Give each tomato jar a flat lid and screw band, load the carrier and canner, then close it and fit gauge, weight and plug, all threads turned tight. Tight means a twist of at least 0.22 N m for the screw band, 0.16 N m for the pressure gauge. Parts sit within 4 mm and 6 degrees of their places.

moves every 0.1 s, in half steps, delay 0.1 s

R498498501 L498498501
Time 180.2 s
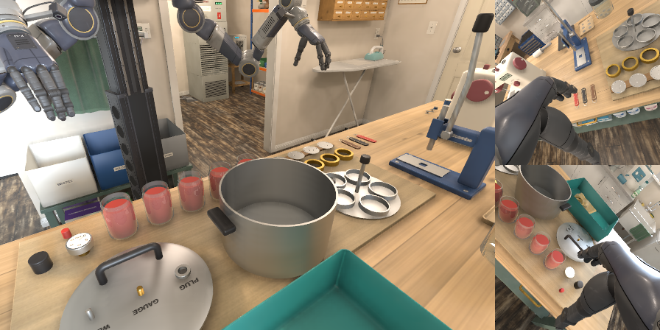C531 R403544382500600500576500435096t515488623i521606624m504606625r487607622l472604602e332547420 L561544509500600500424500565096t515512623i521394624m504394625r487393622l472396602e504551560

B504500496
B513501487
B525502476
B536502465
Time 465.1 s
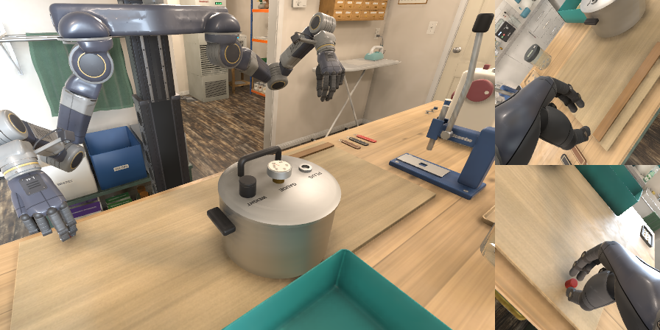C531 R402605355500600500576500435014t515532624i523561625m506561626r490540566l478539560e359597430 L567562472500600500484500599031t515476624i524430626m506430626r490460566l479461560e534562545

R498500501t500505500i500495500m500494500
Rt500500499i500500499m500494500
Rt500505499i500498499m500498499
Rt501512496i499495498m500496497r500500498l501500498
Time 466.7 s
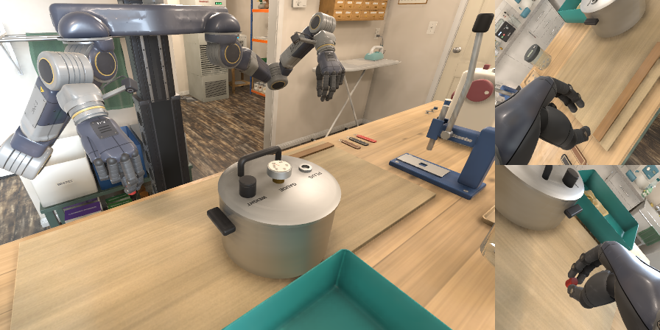C531 R448574360499600500576500435006t515535624i525558625m506556625r490540557l479540552e373572383 L567562472500600500484500599031t515476624i524430626m506430626r490460566l479461560e534562545

R609442512r499501499l500501499e597430440
R609442512e602432454
R607442513e603432467
R608444514r500502499l500501500e602432480
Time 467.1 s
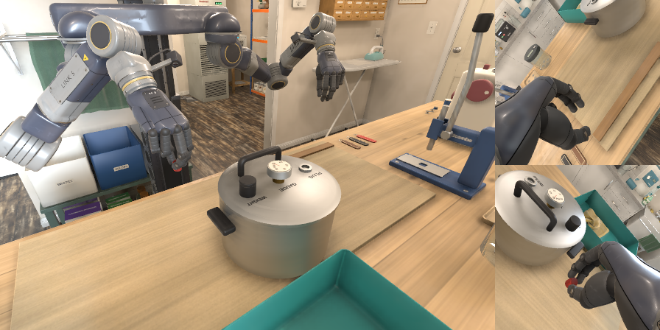C531 R473561362499600500576501435007t515535624i525557625m507556625r490541556l478541551e395556372 L567562472500600500484500599031t515476624i524430626m506430626r490460566l479461560e534562546

R610450513
R614468513
R619486512
R620498514
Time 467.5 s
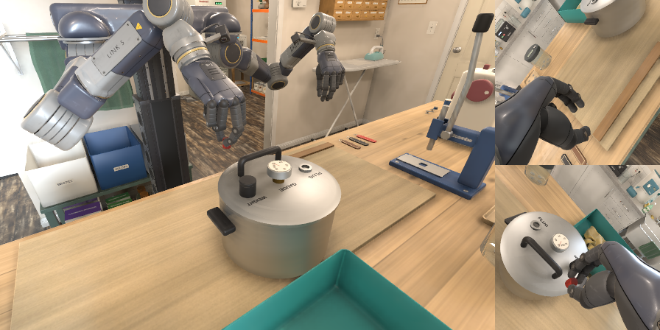C531 R499552365499600500576501435007t515535624i525557625m507556625r490543556l478542551e418545373 L567562472500600500484500599031t515476624i524430626m506430626r490460566l479461560e534562546

R619506512499502498500t504516495
R610524511
R598542509499500498500
R571548506
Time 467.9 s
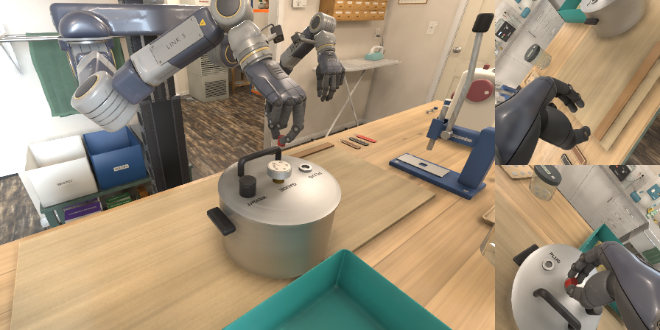C531 R525556368499600500575501434007t516535624i525558625m507556625r490543556l478542551e437540382 L567562472500600500484500599031t515476624i524430626m506430626r490460566l479461560e534562546

R540546502
R514530500
hold
hold
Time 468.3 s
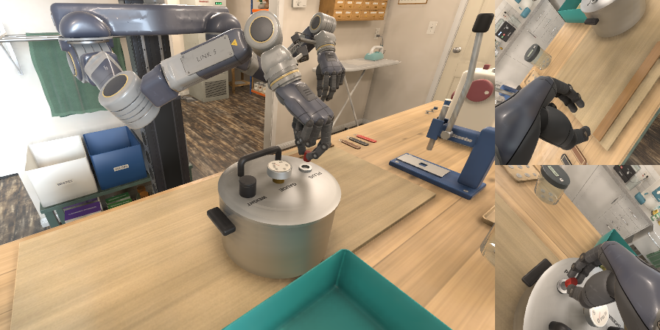C531 R533563368499600500575500434007t516535624i525558625m507556625r490543556l478542551e440542384 L567562472500600500484500599031t515476624i524430626m506430626r490460566l479461560e534562546

hold
hold
hold
hold
R494498499
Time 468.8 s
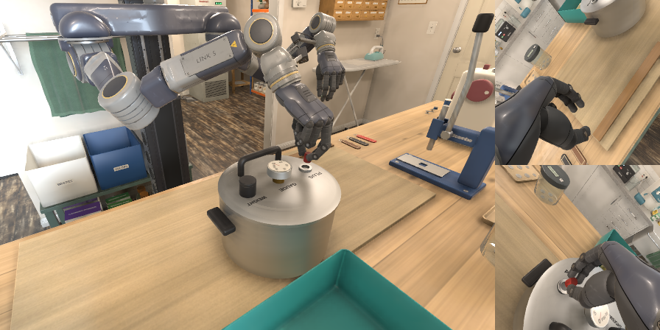C531 R533563368500600500575500434007t516535624i525558625m507556625r490543556l478542551e440542384 L567562472500600500484500599031t515476624i524430626m506430626r490460566l479461560e534562546

hold
Ri497490496m499493497
hold
hold
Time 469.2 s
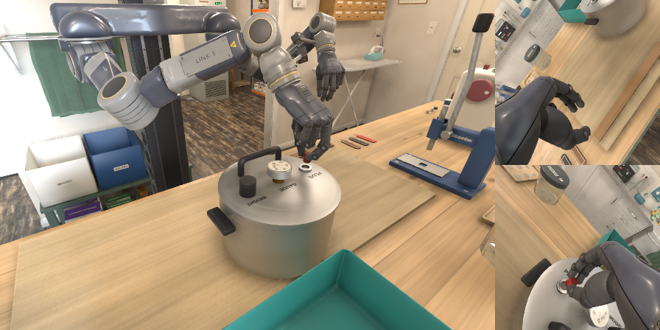C531 R533563368500600500575500434007t516535624i525558625m506556625r490543556l478542551e440542384 L567562472500600500484500599031t515476624i524430626m506430626r490460566l479461560e534562546

R496504501
R496510501
R496514501
R497512502
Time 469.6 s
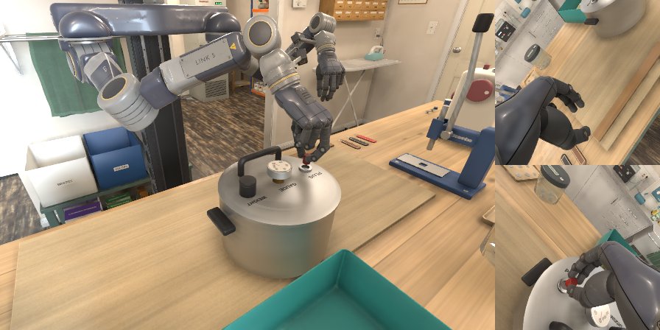C531 R533565368500600500575500434007t516535624i524558625m506556625r490543556l478542551e439544384 L567562472500600500484500599031t515476624i524430626m506430626r490460566l479461560e534562546

R497514502
R497516502
R496518501
R497522499
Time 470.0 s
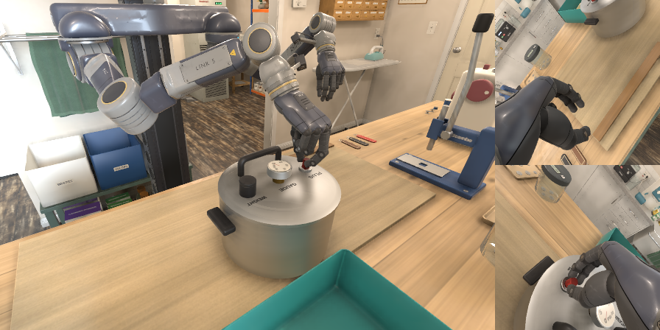C531 R533567368500600499575499434006t516535624i524558625m506555625r490543556l478542551e439545384 L567562472500600500484500599031t515476624i524430626m506430626r490460566l479461560e534562546

R497524499
R497526499
R497526499t502517494m500495498
hold
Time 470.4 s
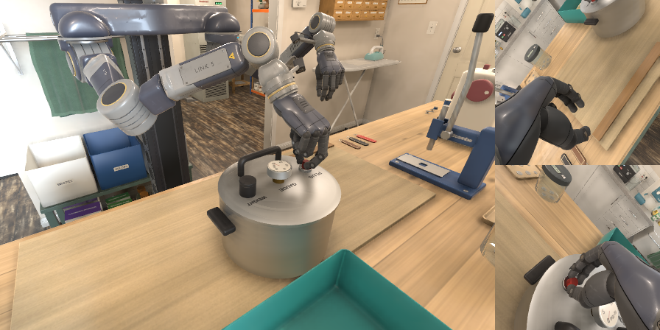C531 R533569368501600499575499434006t516535624i524557625m506555624r490543556l478542551e439546384 L567562472500600500484500599031t515476624i524430626m506430626r490460566l479461560e534562545

hold
R497510499
R497500499
R497496499
R497494499
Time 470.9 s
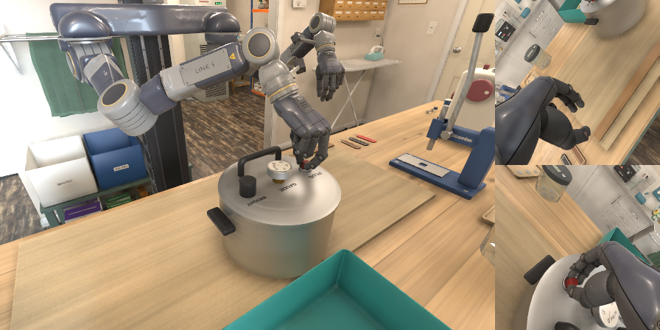C531 R533569368500600500575500434007t516535624i524557625m506555625r490543556l478542551e439546384 L567563472500600500484500599031t515476624i524430626m506430626r490460566l479461560e534562545

R496492501
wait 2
R497496502
R497500502t501513496i498492498m500496498
R497500502500498500500t500505499i499497499m500499499
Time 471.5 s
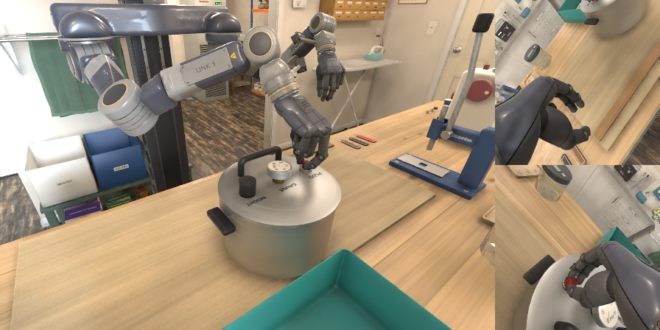C531 R533568368500600500575500434007t516535624i524558625m506556625r490543556l478542551e439546384 L567562472500600500484500599031t515476624i524430626m506430626r490460566l479461560e534562546

Rt500499500i500501500m500501500
Rt500498500i500502500m500502500
R497496499t500497500i500503500m500503500
R496478501t500496500i500504500m500504500
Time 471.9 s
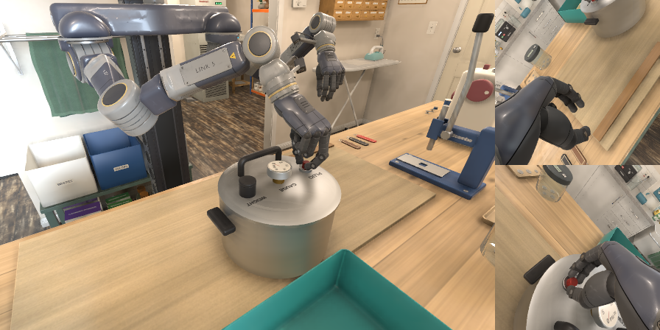C531 R533568368500600500576500435011t516533625i524560626m506557625r490543556l478542551e439546384 L567562472500600500484500599031t515476624i524430626m506430626r490460566l479461560e534562546

R497462502t500494500i500506500m500509500r500498504l501498503
R497470502t500496500m500507500r500499504l500499503
Rr500498507l500499504
Rl500499502
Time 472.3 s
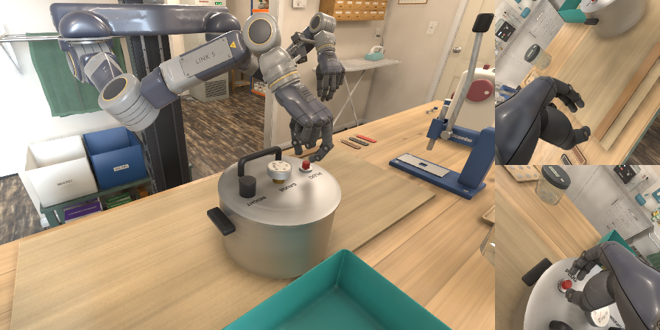C531 R533563368499600500576500435023t515527625i524566626m506566625r490541559l478541554e440543384 L567562472500600500484500599031t515476624i524430626m506430626r490460566l479461560e534562546

Rr500500504l501498504
R497494499t500497500i499503500m500503500r500500502
R493468500t500489500i499512500m500512500r500500502e503476498
R483444499t500483500i500517500m500517500l500500502e501466494
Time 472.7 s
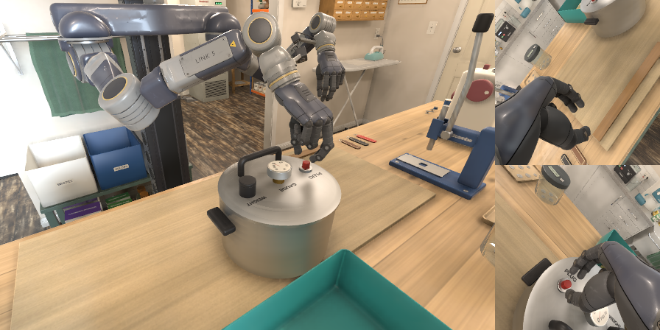C531 R533562368499600500576500435027t515526625i524568626m506568625r490541564l479539558e440541384 L567562472500600500484500599031t515476624i524430626m506430626r490460566l479461560e534562546

R446450495m500514500r500500501e470488477
R408470492r500500501e436512458
R386488487
R380498486
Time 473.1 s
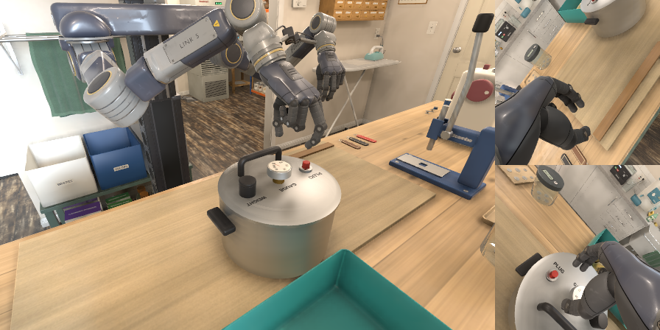C531 R519553367500600499576500435058t515510625i524583626m506584625r490540566l478539559e428542377 L567562472500600500484500599031t515476624i524430626m506430626r490460566l479461560e533562546

R381500488
R384500491501498502500
R384500491
R382500489e413528488
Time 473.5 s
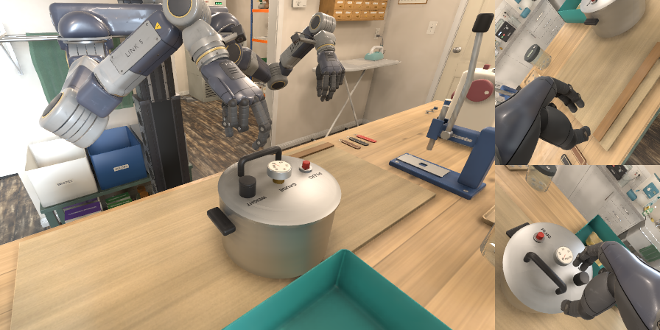C531 R494553364500600499576499435059t515510625i524584626m506584625r490540566l478539559e410550372 L567562472500600500484500599031t515476624i524430626m506430626r490460566l479461560e533562546

R386500487e413524493
R394500489e411516497
R415500492e420500498
R442498496e434490498
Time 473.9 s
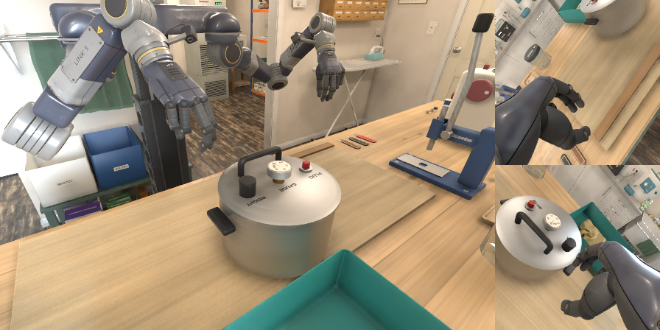C531 R471553362500600499576499435059t515510625i524584626m506584625r490540566l478539559e391553371 L567562472500600500484500599031t515476624i524430626m506430626r490460566l479461560e533562546

R470498498e466490499
R488500501e490494499
hold
hold
